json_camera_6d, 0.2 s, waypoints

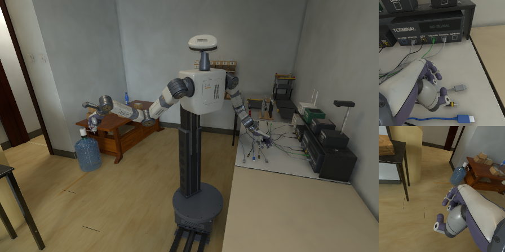R -602 29 1171, -24 96 15, -69 -28 67, 11, tips 17 28 106, 17 66 108, 7 43 74, -10 40 66, -21 39 59. L 519 158 1300, 2 99 -13, -100 1 -1, 10, tips 17 -29 107, 18 -65 107, 6 -43 74, -10 -40 66, -21 -39 60. Base. Camera 719, -1 -92 -39
{"right": {"position": [-0.602, 0.029, 1.171], "rotation": [-0.688, -0.052, -0.724, -0.687, -0.276, 0.672], "gripper": 0.011, "thumb": [0.017, 0.028, 0.106], "index": [0.017, 0.066, 0.108], "middle": [0.007, 0.043, 0.074], "ring": [-0.010, 0.040, 0.066], "little": [-0.021, 0.039, 0.059]}, "left": {"position": [0.519, 0.158, 1.300], "rotation": [0.012, -0.126, -0.992, -1.000, 0.013, -0.014], "gripper": 0.010, "thumb": [0.017, -0.029, 0.107], "index": [0.018, -0.065, 0.107], "middle": [0.006, -0.043, 0.074], "ring": [-0.010, -0.040, 0.066], "little": [-0.021, -0.039, 0.060]}, "base": [0.000, 0.000, 0.000]}

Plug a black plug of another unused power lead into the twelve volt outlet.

{"right": {"position": [-0.602, 0.029, 1.171], "rotation": [-0.689, -0.053, -0.723, -0.685, -0.279, 0.673], "gripper": 0.012, "thumb": [0.017, 0.028, 0.106], "index": [0.018, 0.066, 0.108], "middle": [0.007, 0.043, 0.074], "ring": [-0.010, 0.041, 0.066], "little": [-0.021, 0.039, 0.059]}, "left": {"position": [0.496, 0.168, 1.313], "rotation": [-0.132, -0.111, -0.985, -0.989, -0.052, 0.138], "gripper": 0.011, "thumb": [0.017, -0.028, 0.107], "index": [0.018, -0.066, 0.108], "middle": [0.006, -0.044, 0.074], "ring": [-0.010, -0.040, 0.066], "little": [-0.021, -0.039, 0.060]}, "base": [0.000, 0.000, 0.000]}
